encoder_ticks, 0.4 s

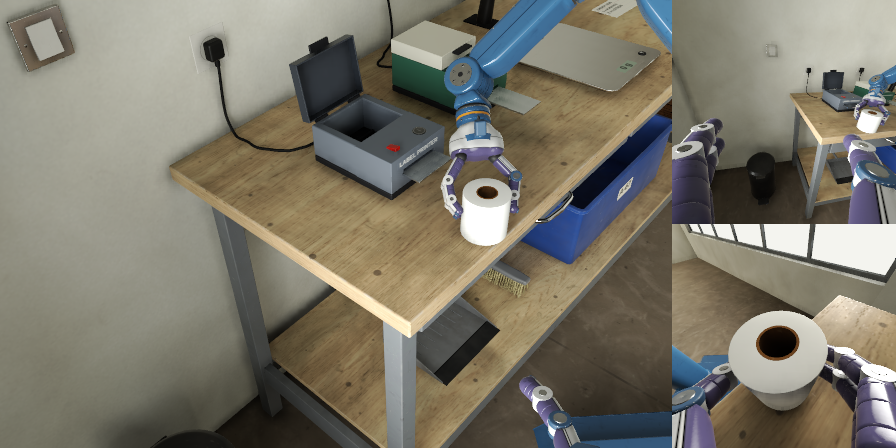R joints 149 40 105 21 -59 -33, 493 -209 949, 0 82 -57, 100 0 0, 76, tips 0 -51 145, 12 43 147, -12 43 147. L joints 167 59 93 30 -50 -15, 605 323 1128, 57 -80 -18, -82 -57 -4, 126, tips 0 75 145, 12 -74 147, -12 -74 147. Torso joints 630. Camera 701 655 1680, 4 -75 -66, -100 1 -7
3743,2507,3238,2292,1379,1674,76,0,-51,145,12,43,147,-12,43,147,3945,2718,3111,2388,1475,1882,126,0,75,145,12,-74,147,-12,-74,147,630

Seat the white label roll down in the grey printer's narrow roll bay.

3748,2506,3240,2290,1380,1687,59,0,-33,145,12,26,145,-12,25,145,3945,2719,3111,2387,1476,1882,126,0,75,145,12,-74,147,-12,-74,147,630
